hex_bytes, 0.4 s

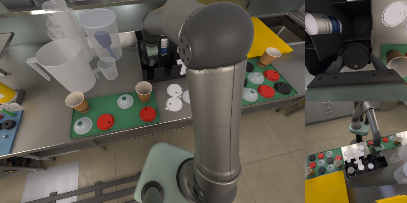R -15 484 561, -6 95 31, 19 31 -93, 88. Base. Head 20 60. Camera 672, 0 87 50, 100 0 0

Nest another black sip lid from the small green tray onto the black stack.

7FA8289A36B880C7FF41D800800800800800
